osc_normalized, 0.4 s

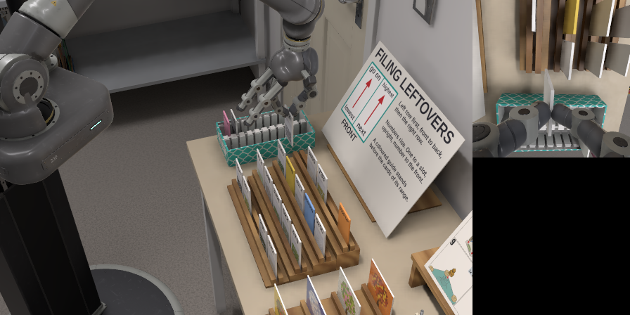R 428 467 989, -6 -7 -100, -65 -75 9, 0, tips 0 -13 175, 30 111 167, 0 9 178, -30 111 167. Base. Camera 1039 -619 1946, -43 61 -67, 84 54 -5

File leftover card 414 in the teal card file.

[-0.559, 0.149, -0.001, -0.009, 0.003, -0.001, 1.00, 0.000, 0.000, 0.000, 0.000, -0.061, 0.035, 0.000, 0.000, 0.000, 0.000, -0.061, 0.035, 0.000, 0.000, 0.000]
